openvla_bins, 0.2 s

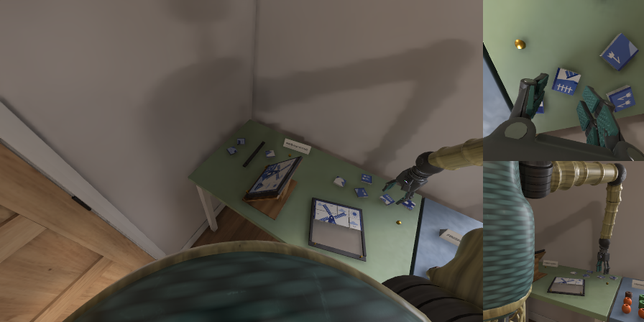R 720 155 937, 0 64 77, -41 -70 59, 63. Camera 884, -1 -64 -77

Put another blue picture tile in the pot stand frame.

131 131 132 128 128 128 144
